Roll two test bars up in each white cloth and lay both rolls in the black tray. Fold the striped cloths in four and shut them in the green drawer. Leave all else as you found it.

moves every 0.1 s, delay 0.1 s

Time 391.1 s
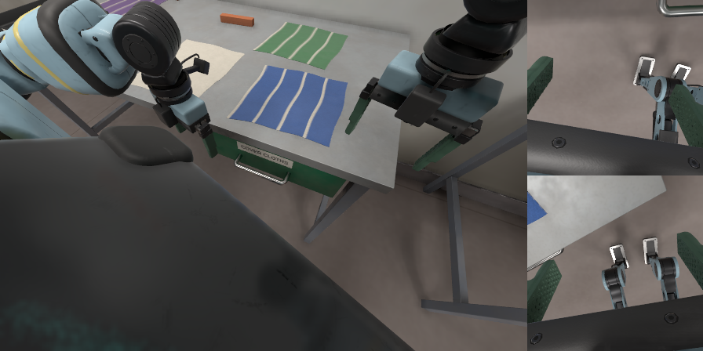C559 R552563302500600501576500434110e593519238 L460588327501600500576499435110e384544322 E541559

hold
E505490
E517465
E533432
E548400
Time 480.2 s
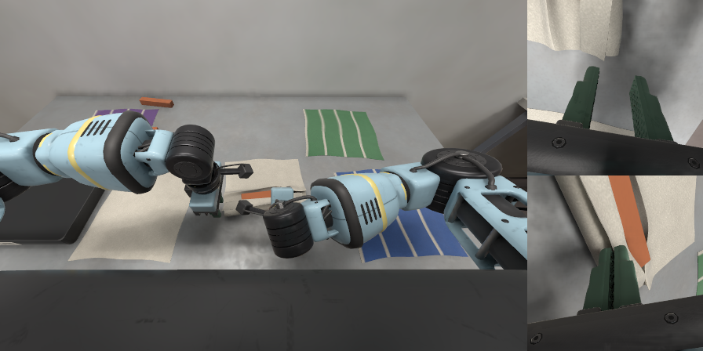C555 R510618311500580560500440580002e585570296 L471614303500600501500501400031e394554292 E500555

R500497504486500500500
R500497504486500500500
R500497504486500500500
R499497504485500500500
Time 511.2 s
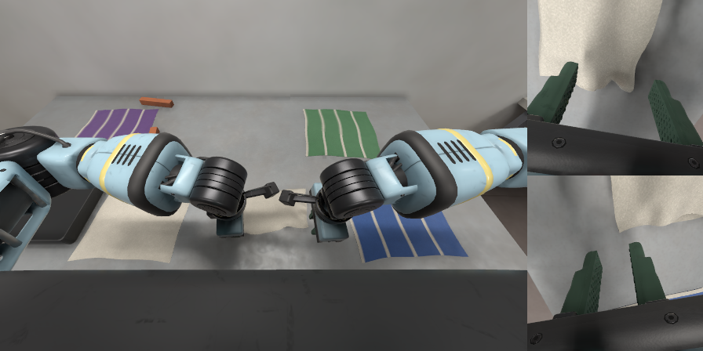C555 R533614293500599510497490599027e609547290 L485614297499599514508514401068e409559298 E500555

R526493507495501500500 L530503528494498499506
R525494507496502500500 L528503526494498499500
R521495506497502500500 L523503522495498500500
R514497504 L516502516497499500500
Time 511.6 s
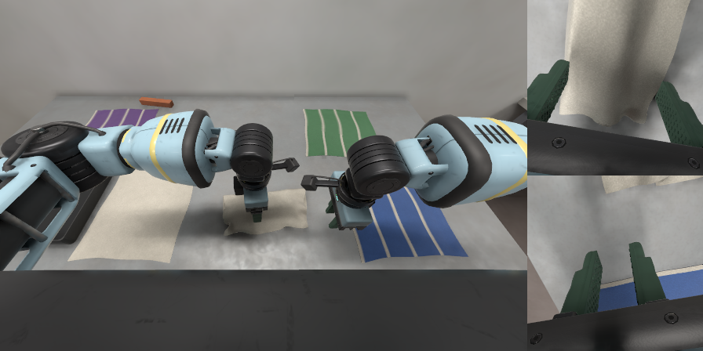C555 R544610295500600502500498600027e619545282 L497615308500600503511503401083e420559301 E500555

R509498503499500500500 L510502510
L505501504
L501500501500500500503
hold
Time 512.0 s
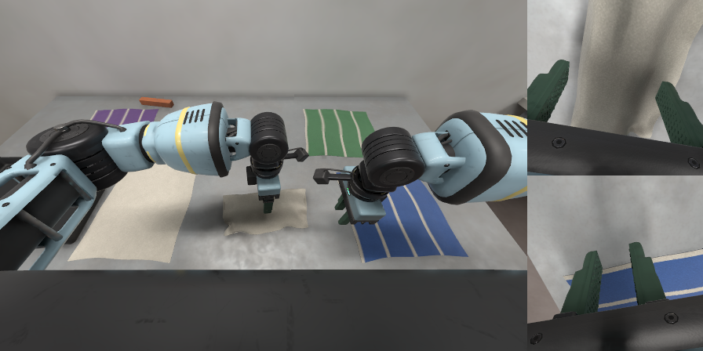C555 R548609297500600500500500600027e623544279 L502615313499600500512500401083e426560302 E500555

R500500500
hold
hold
L500503500
L501507500
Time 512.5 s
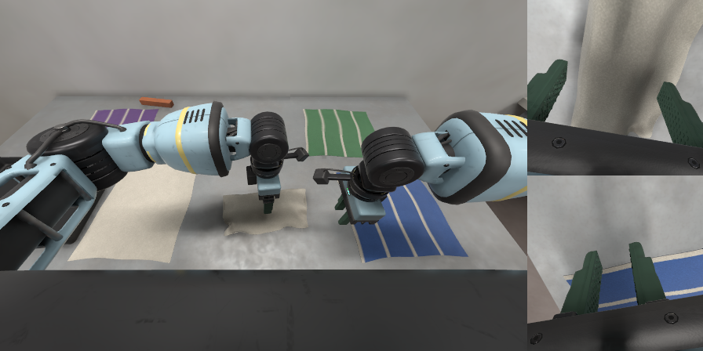C555 R548609297500600500500500600027e623544279 L502615313499600500512500401086e426560302 E500555

L501511500
L501513501
L501514501
L501515501
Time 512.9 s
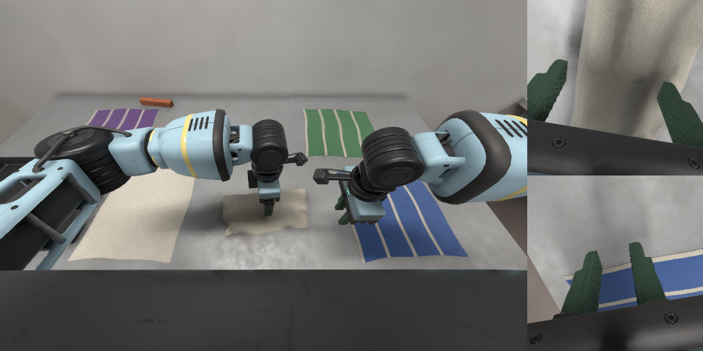C555 R548609297500600500500500600027e623544279 L502620313499600500512500401086e427562301 E500555

L500515500
L500514500e500504499
L501511501
L501508501
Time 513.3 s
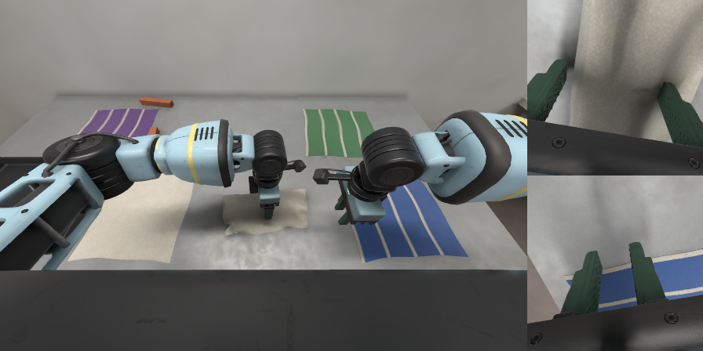C555 R548609297500600500500500600027e623544279 L503627313499600500512500401086e427565301 E500555

hold
hold
hold
L500500500500500500488
hold
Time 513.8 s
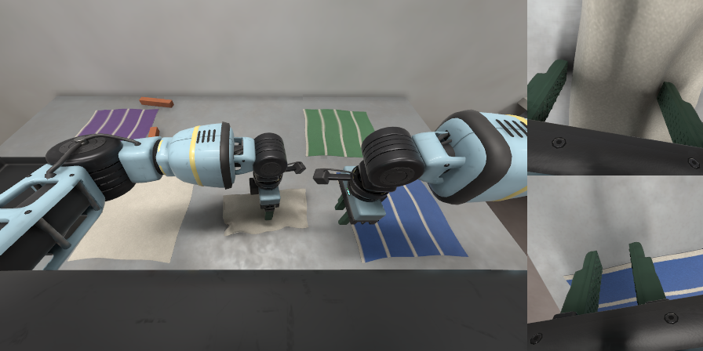C555 R548609297500600500500500600027e623544279 L503628314499600500512500401086e428565300 E500555

hold
hold
L500500500500500500490
hold
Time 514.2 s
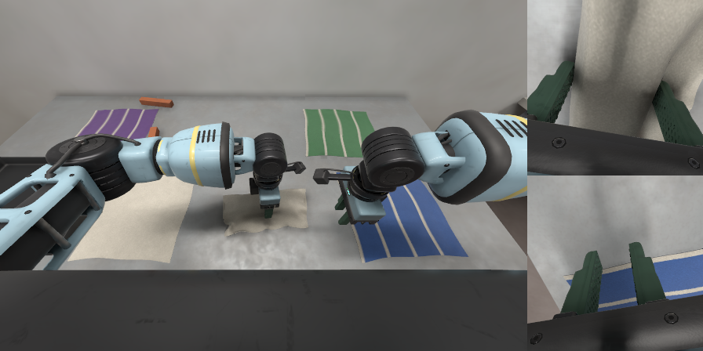C555 R548609297500600500500500600027e623544279 L503628314499600500512500401074e427566300 E500555

hold
hold
L500500500500500500490
hold
hold
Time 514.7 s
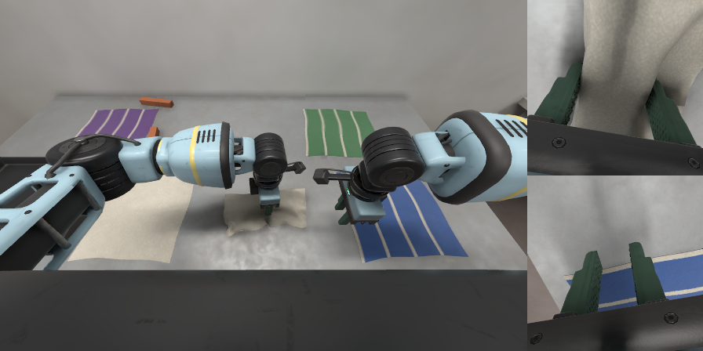C555 R548609297500600500500500600027e623544279 L503628314499600500512500401057e427566300 E500555

hold
L500501500500500500490
L500501500500500500490
L499502500500500500490
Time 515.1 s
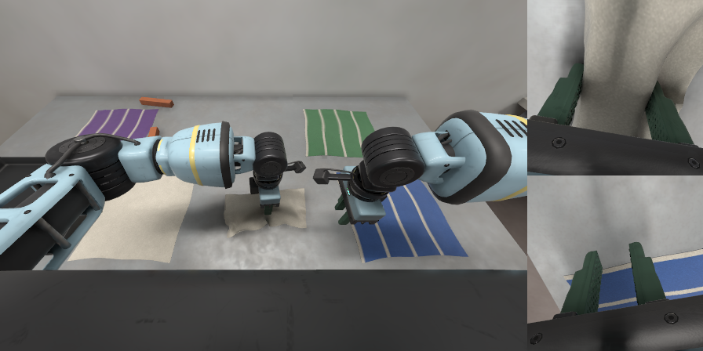C555 R548609297500600500500500600027e623544279 L503628314499600500512500401055e428565300 E500555

L500502500500500500490
L500502500500500500490
hold
hold
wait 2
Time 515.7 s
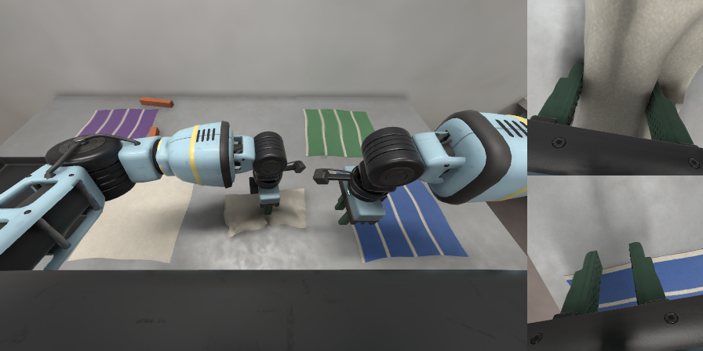C555 R548609297500600500500500600027e623544279 L503628314500600499512499401055e427566300 E500555

L500499500501500500500
L500496500
L500491500
L499486500
L498482500
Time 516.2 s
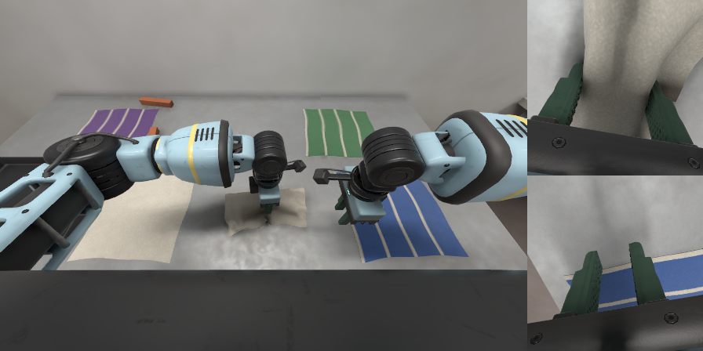C555 R548609297500600500500500600027e623544279 L503626314500600500512500401054e427565300 E500555

L496479501
L490478503
L484480504500501500500
L478481506500502500500
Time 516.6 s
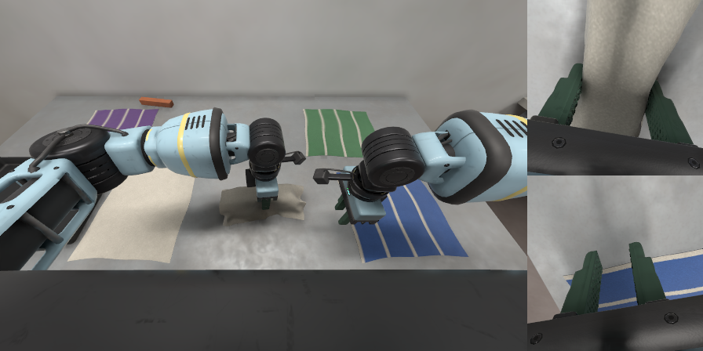C555 R548609297500600500500500600027e623544279 L500618314500600500512500401054e424561301 E500555

L474483507
L472483508500502500500e475487496
L471483508500502500500e475486495
L471483508500502500500e474488493
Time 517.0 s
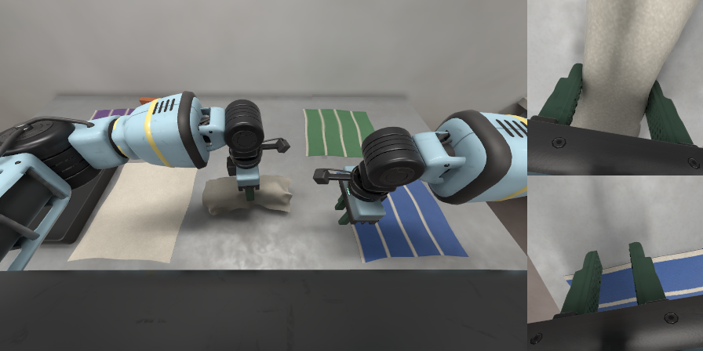C555 R548609297500600500500500600027e623544279 L490611317500600500509500400054e415556300 E500555

L471483507500502500500e475490492
L470485508500502501500e477490492
L469487509
L467490510500502500500
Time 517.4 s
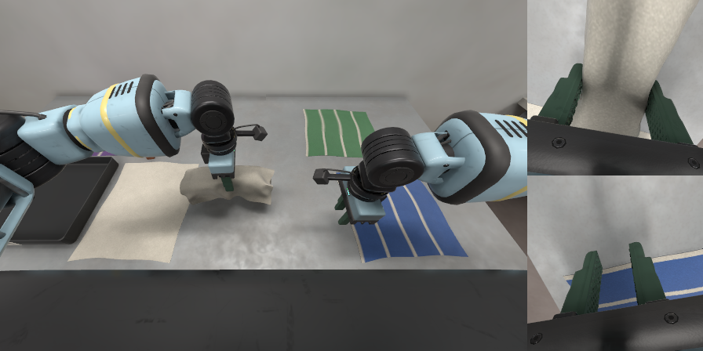C555 R548609297500600500500500600027e623544279 L477604321500600500506500400054e404552297 E500555

L465494510
L463497510500501500500
L463498510500501500500
L463498511500501500500
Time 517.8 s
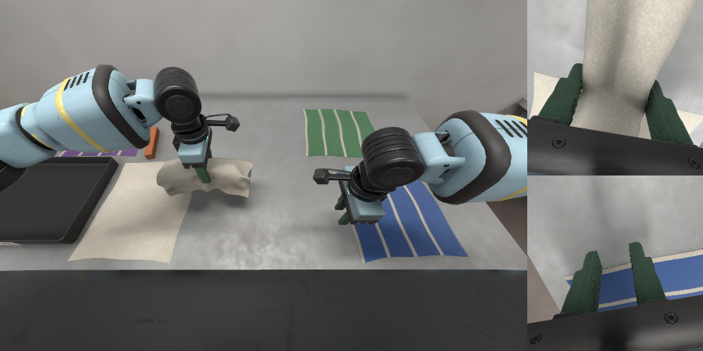C555 R548609297500600500500500600027e623544279 L461602325500600500504500400054e393550291 E500555

L463497511500501500500e478495484
L462497511500502500500e481494485
L463498511e483495486
L467498510
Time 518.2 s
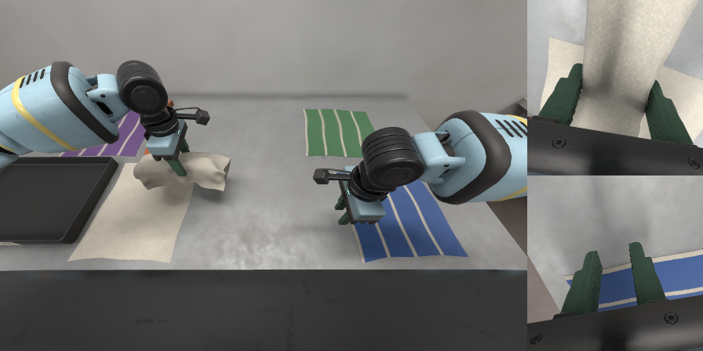C555 R548609297500600500500500600027e623544279 L445601330500600500502500400054e383549284 E500555

L472498508500501501500
L480497506
L488498504
L494499502500500500500
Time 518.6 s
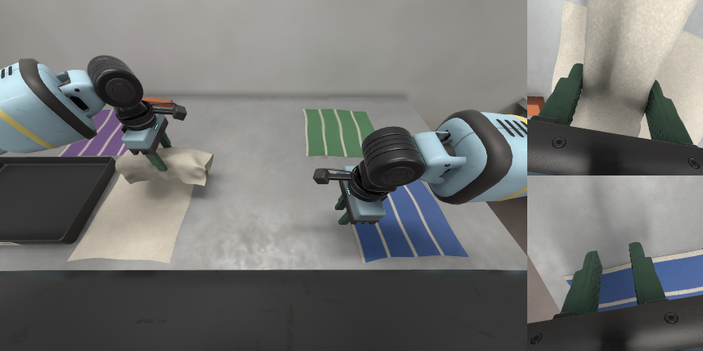C555 R549609296500600500500500600027e623544279 L433600334499600500500500400054e378548279 E500555

hold
hold
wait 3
B500501500
B500504500
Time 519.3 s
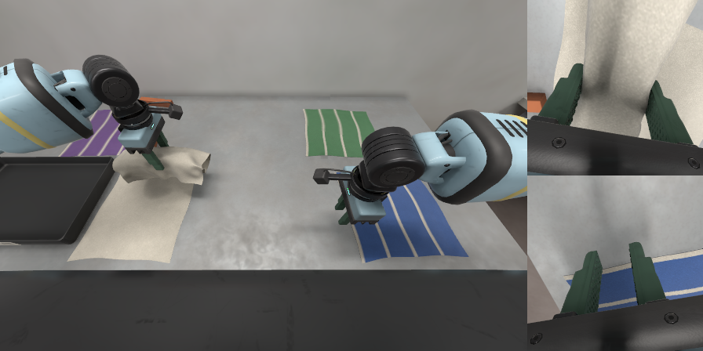C555 R548609296500600500500500600027e623544279 L431601334499600500500500400054e378548279 E500555

B500508500
B500512500
B500515500
B500518500
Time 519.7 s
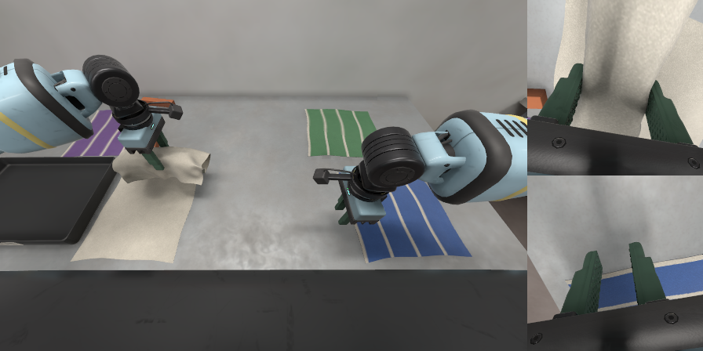C555 R548609296500600500500500600027e623544279 L431601334499600500500500400054e377548279 E500555

B500521500
B500524500
B500527501
B500529501
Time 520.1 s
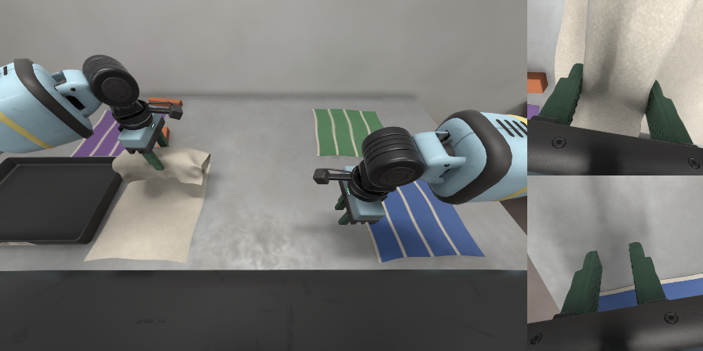C555 R548609296500600500500500600027e623544279 L431601334499600500500500400054e377548279 E500555

B500531500
B500533500
B500535500
B500537500
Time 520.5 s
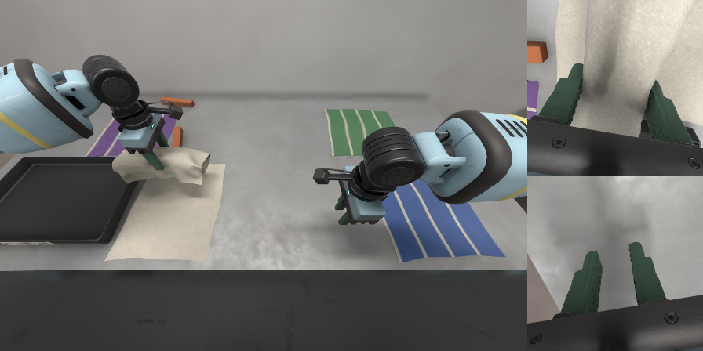C555 R548609296500600500500500600027e623544279 L431601334499600500500500400054e377548279 E500555

B500538500
B500538501
B500538501
B500539500
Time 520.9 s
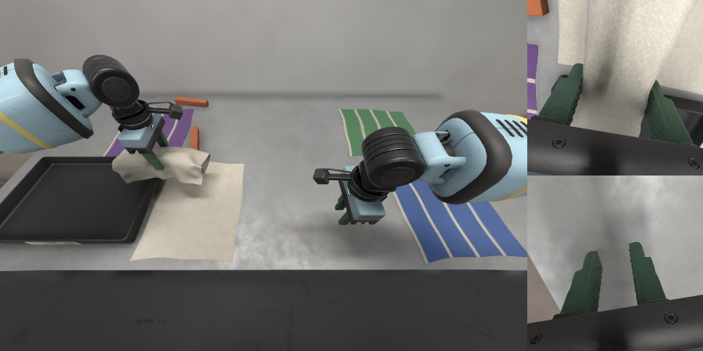C555 R549609296500600500500500600027e623544279 L431601334499600500500500400054e378548279 E500555

B500539500
B500538500
B501537500
B501536500
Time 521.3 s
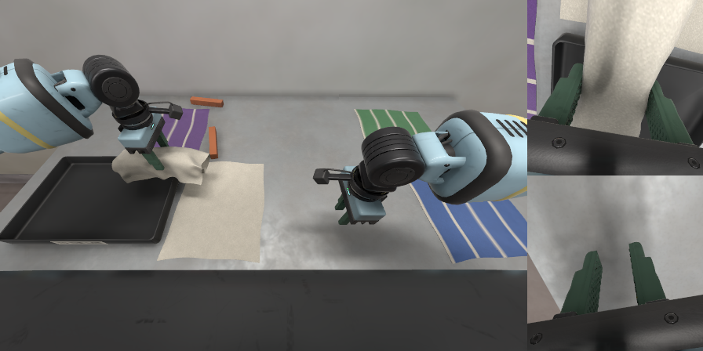C555 R549609296500600500500500600027e623544279 L431601334499600500500500400054e378548279 E500555

B500534501
B500532501
B500530500
B500528500
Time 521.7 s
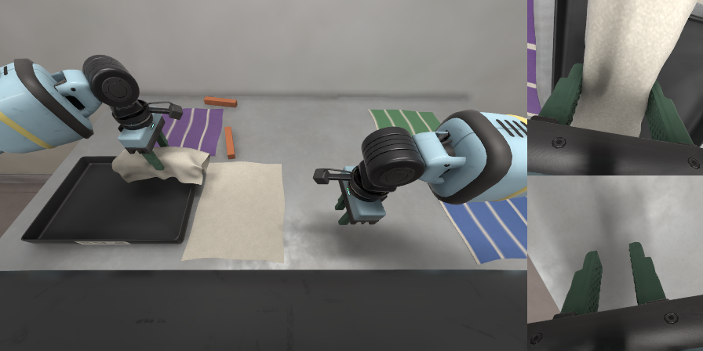C555 R549609296500600500500500600027e623544279 L431601334499600500500500400054e378548279 E500555

B500526500
B500523500
B500520500
B500517500
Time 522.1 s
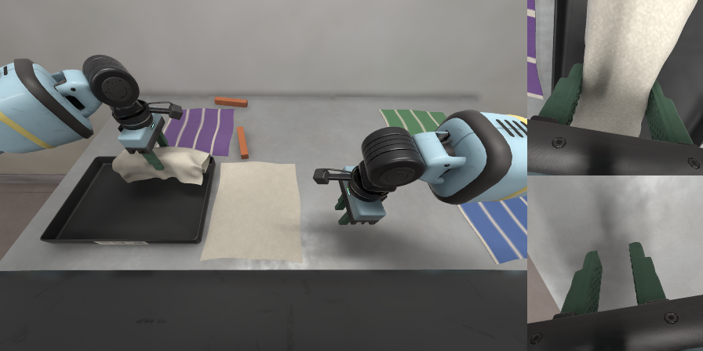C555 R549609296500600500500500600027e623544279 L431601334500600500500500400054e378548279 E500555

B500513500
B500510500
B500506500
hold
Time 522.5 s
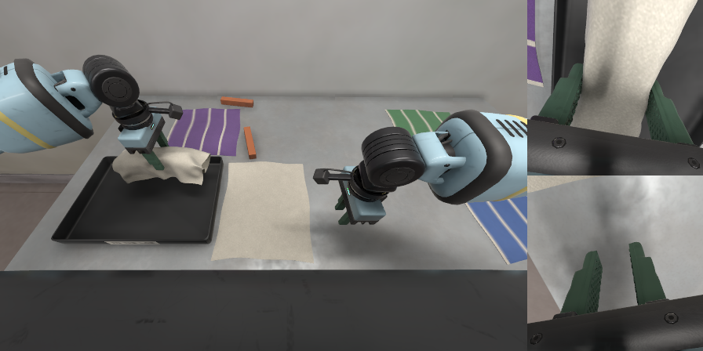C555 R549609296500600500500500600027e623544279 L431601334500600500500500400054e378548279 E500555

hold
hold
hold
hold
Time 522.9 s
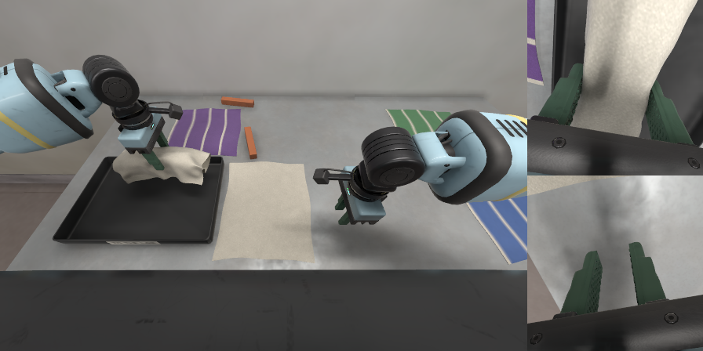C555 R548609296500600500500500600027e623544279 L431601334499600500500500400054e377548279 E500555

hold
hold
L499499501501500500500
L497501502503500500500
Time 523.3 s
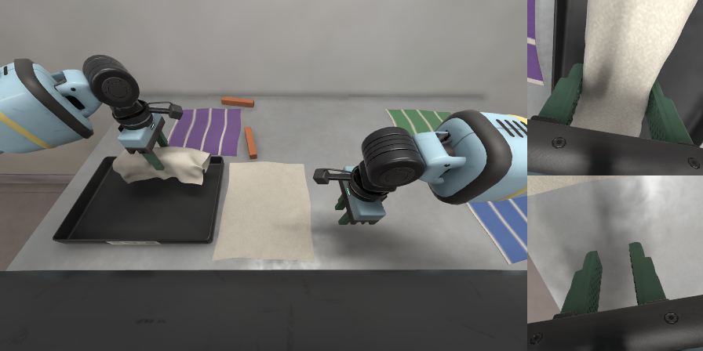C555 R548609296500600500500500600027e623544279 L431601334499600500500500400054e377548279 E500555

L494503504506500500500
L491504505509500500500
L489504507511500500500
L488505508513500500500
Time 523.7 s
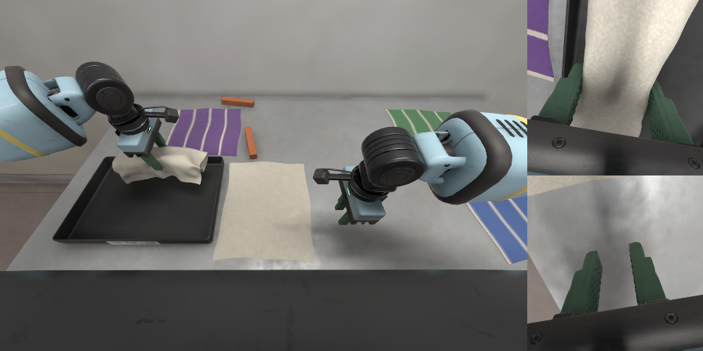C555 R548609296500600500500500600027e623544279 L428602336499599511500511401054e375549276 E500555

L488506508513500499500
L488506508513500499500
L487505509513500500500
L487505509513500500500
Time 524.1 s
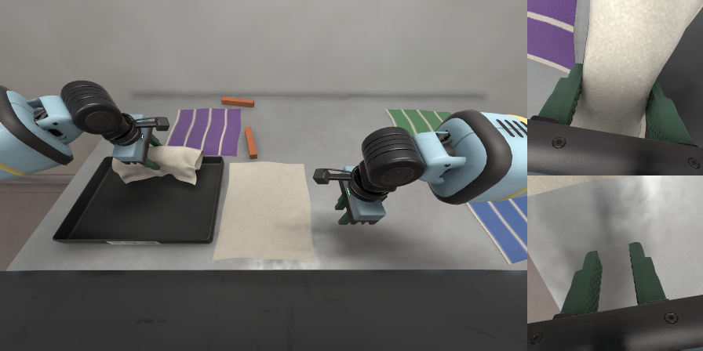C555 R549609296500600500500500600027e623544279 L422605340500595531500531405054e369550269 E500555

L489505507512500500500
L490506505510501500500
L493506503508501500500
L495506500505500500500
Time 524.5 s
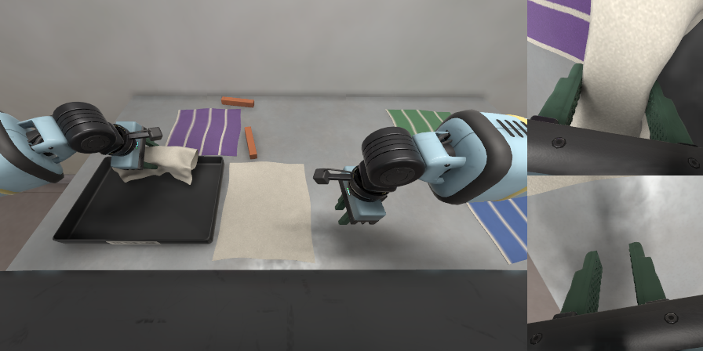C555 R548609296500600500500500600027e623544279 L417608343500588547500547412054e365552262 E500555

L498506497503500500500
L499506496
L500506496
L500506495
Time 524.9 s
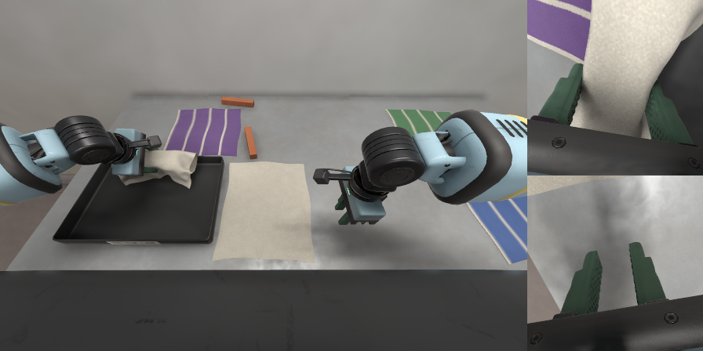C555 R549609296500600500500500600027e623544279 L416612342500587550499550413054e364553259 E500555

L500507495
L500506495499500500500
L500505494
L500505494498500500500
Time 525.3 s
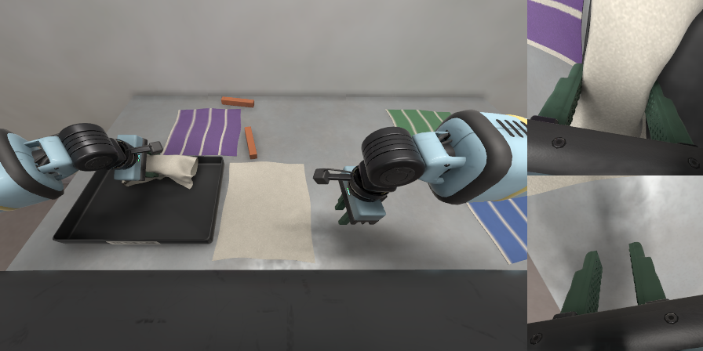C555 R548609296500600500500500600027e623544279 L416615340500587549500549413054e364554258 E500555

L500506494497500500500
L500505494497499500500
L500505493497500500500
L501505493497500500500
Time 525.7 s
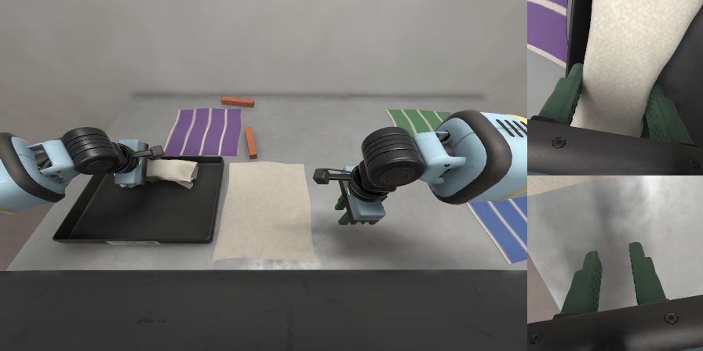C555 R548609296500600500500500600027e623544279 L416618337500589546500546411054e364555258 E500555

L500505494495500500500
L501505494493500500500
L500504494491500500500e504497508
L500505494489500500500e505497510
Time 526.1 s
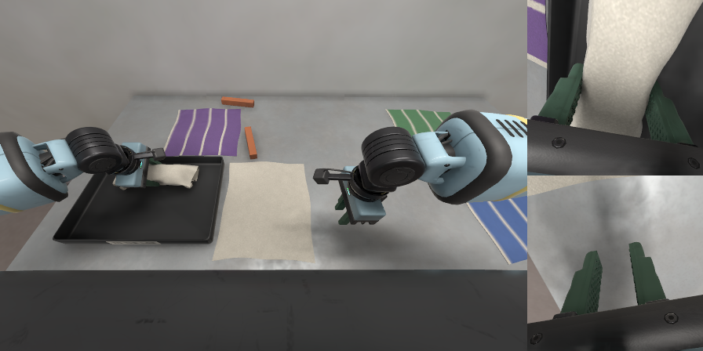C555 R548609296500600500500500600027e623544279 L417620335500593537500537407054e364555259 E500555

L500504494488500500500e506499511
L501505494488500500500e507500512
L500504496488500500500
L500503497487500500500
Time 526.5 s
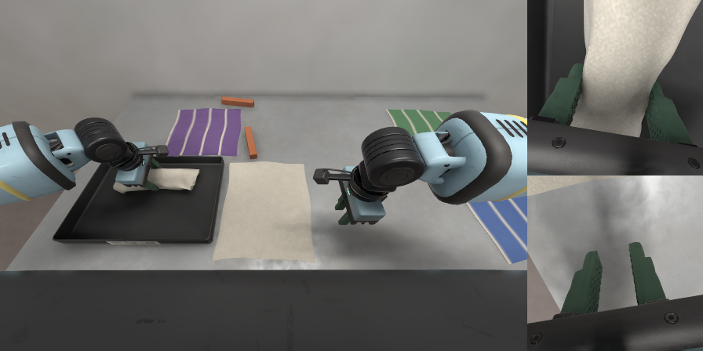C555 R548609296500600500500500600027e623544279 L417623332500598520500520402054e367555263 E500555

L500503497488500500500
L500502498491500500500
L500501499494500500500
L500500499496500500500
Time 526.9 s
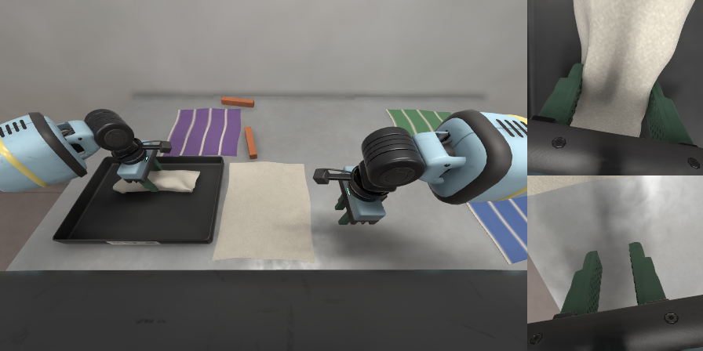C555 R548609296500600500500500600027e623544279 L416625331500600503500503400054e370555269 E500555

hold
L500499500499500500500
hold
hold
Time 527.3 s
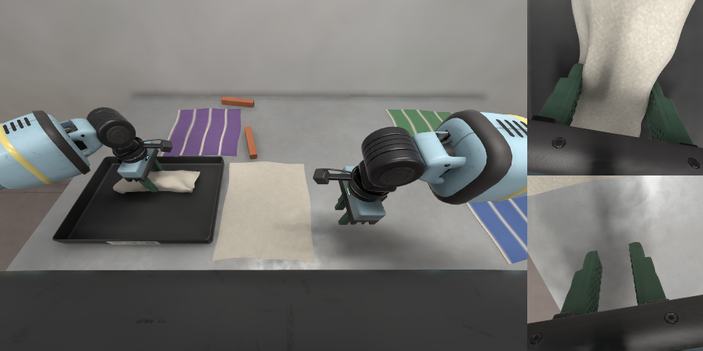C555 R548609296500600500500500600027e623544279 L416625331500600500500500400054e371556270 E500555

hold
L500500500
L500501500
L500501500
L500502500
L500503500
